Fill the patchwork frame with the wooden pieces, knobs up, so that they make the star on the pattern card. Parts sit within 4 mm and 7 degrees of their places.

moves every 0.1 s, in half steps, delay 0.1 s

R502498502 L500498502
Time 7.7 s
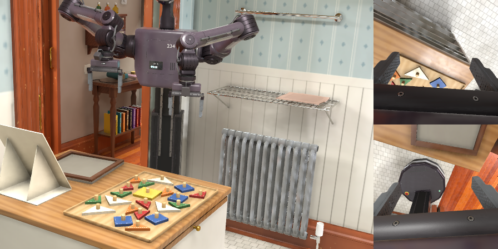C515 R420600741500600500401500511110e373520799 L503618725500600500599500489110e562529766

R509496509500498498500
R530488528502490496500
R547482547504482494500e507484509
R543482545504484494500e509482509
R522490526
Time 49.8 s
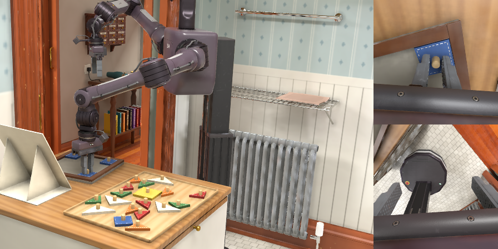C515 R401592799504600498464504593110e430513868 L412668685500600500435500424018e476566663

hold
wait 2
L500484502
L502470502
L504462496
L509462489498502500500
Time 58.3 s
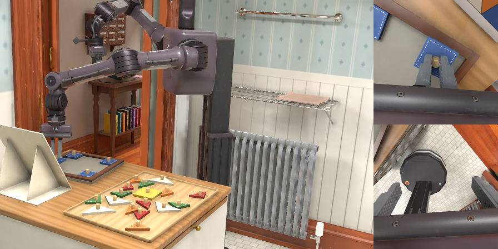C515 R401593799504600498464504593110e430513868 L379659696501599490400500491011e448562689

L475504520
L487502511500502502500
L498500506
hold
hold
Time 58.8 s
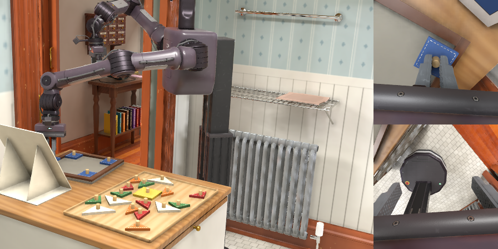C515 R401592799504600497464504593110e430513868 L374660700500599489400500494011e443565699

hold
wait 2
L506500496
L506500494
hold
hold
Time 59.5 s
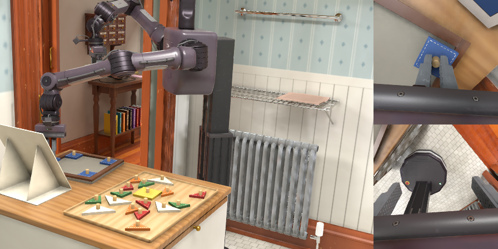C515 R401592799504600497464504593110e430513868 L374660699500599489400500494011e443565699

L506500500
L506510500
L506522498
L504526500
L504522500
L504514500
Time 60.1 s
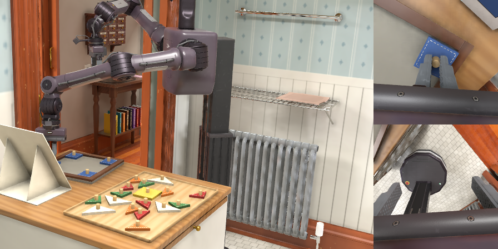C515 R401592799504600498464504593110e430513868 L374664699501599489400500494011e443567700

L504510498
L502508500
L500506500
hold
L504500498500500500513
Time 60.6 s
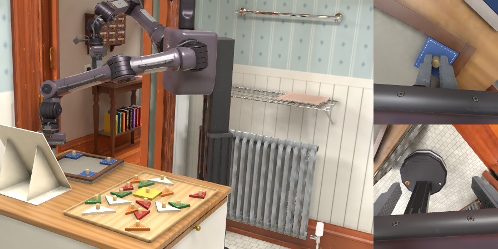C515 R401592799504600498464504593110e430513868 L374668699501599489400500494011e442570703

L504500498
hold
hold
hold
hold
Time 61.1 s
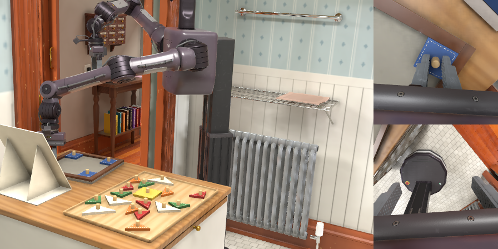C515 R401592799504600497464504593110e430513868 L373668699501599489400500494024e442571704

hold
hold
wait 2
L508498501
hold
L506496500
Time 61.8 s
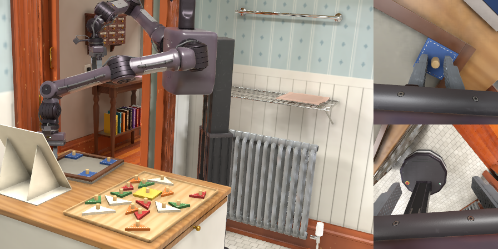C515 R401592799504600497464504593110e430513868 L373668699501599489400500494024e442570704

hold
hold
L506486500
L506472500
L510462499
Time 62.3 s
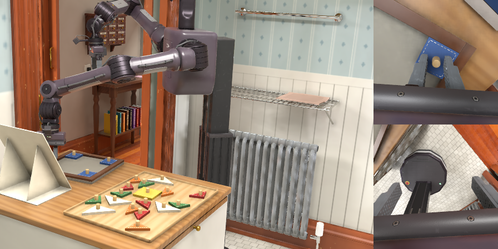C515 R401593799505600497464504593110e430513868 L374667699501599489400500494024e442570703

L520462497
L534476494
L553492492
L571498489502500500500
L585498486504500500500
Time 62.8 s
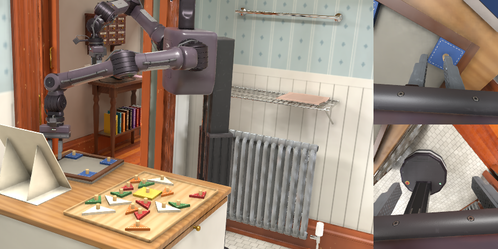C515 R401593799505600497464504593110e430513868 L380660698500599489400500494024e447564691

L597498485e563486424
L601498485504500500500
L603498485
L603500485504500498500
L601498485
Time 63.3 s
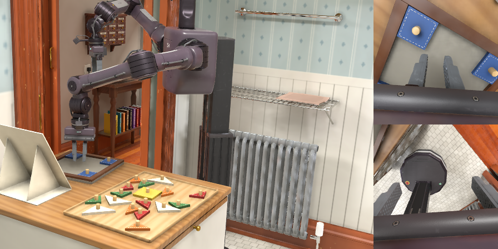C515 R401592799505600498464504593110e430513868 L403660694499600491400499494024e466561669

L601498485502500498500
L603498485504500500500
L603498485
L603498483502500498500
L603500483504500498500
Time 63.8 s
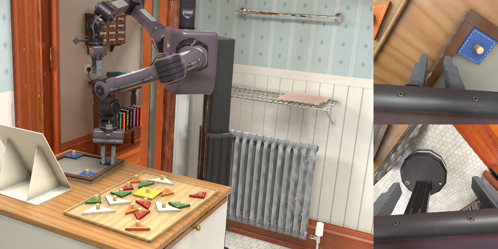C515 R401592799505600498464504593110e430513868 L434660690499600495400499494024e491561657

L603500485
L603498485502500498500
L601498487502500500500
L599500487504500500500
L593504486e607496523
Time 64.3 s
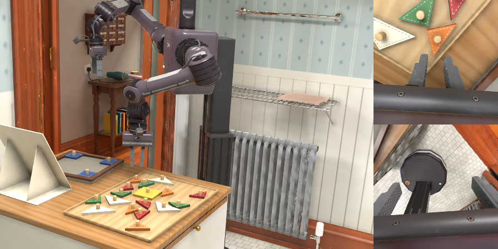C515 R401592799505600498464504593110e430513868 L462660685500600497400499494024e521560654

L581506487e594500526
L563510492502500500500
L546512495
L532512496
L518508499
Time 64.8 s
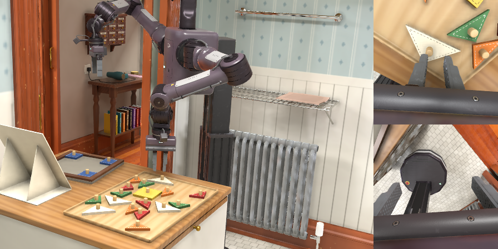C515 R402592799504600498464504593110e430513868 L481662682499600500400499493024e545559661

hold
hold
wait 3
L498500502
hold
hold
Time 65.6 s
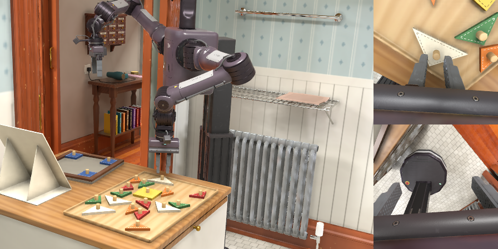C515 R402592799504600498464504593110e430513868 L484663682500600500400500494024e546559662

L500510502
L500522504
L502524504
L502520500
L502512502
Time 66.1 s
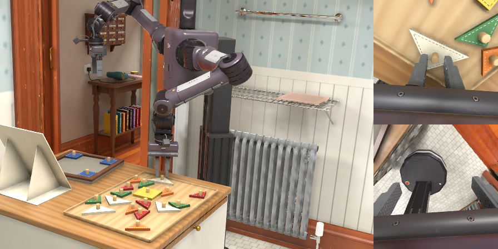C515 R401592799504600498464504593110e430513868 L483667682500600500400500494024e543559661

L502506502
L502500502500500500500
L502498502
hold
L500498502500500500476
hold
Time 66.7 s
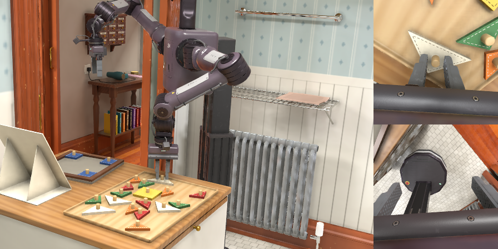C515 R402592799504600498464504593110e430513868 L483669682500600500400500494024e542559660

hold
hold
hold
hold
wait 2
L502484502
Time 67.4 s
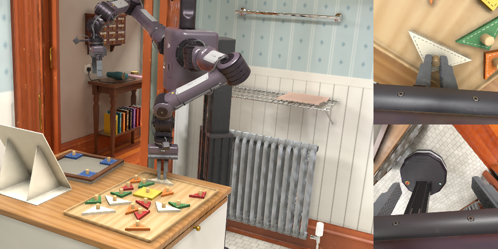C515 R401592799504600498464504593110e430513868 L483669682500600500400500494011e542559660

L500468502
L496454504
L488450505
L472460504
L451476507500502500500
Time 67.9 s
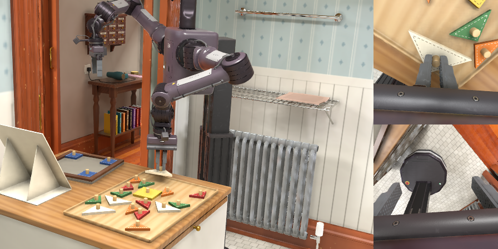C515 R402592799504600498464504593110e430513868 L481659682500600500400500494011e545558662

L431490509
L415498510
L405500514500502500500
L399498515
L397496515500502500500e380498494
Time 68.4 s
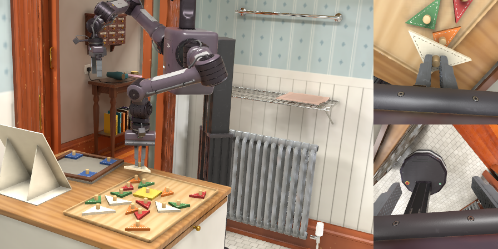C515 R401593798504600498464504593110e430513868 L459658684500600500400500495011e523560655

L397498515e383492504
L397498513498502502500
L399498515
L399498513500502502500
L397498513
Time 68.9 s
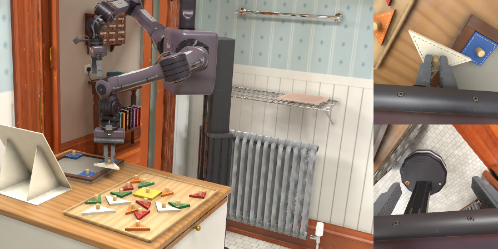C515 R401592799504600498464504593110e430513868 L430658688500600500400500497011e493559656

L397498513500502500500
L399498513500504500500
L407502514e418500553
L419504513
L437504508
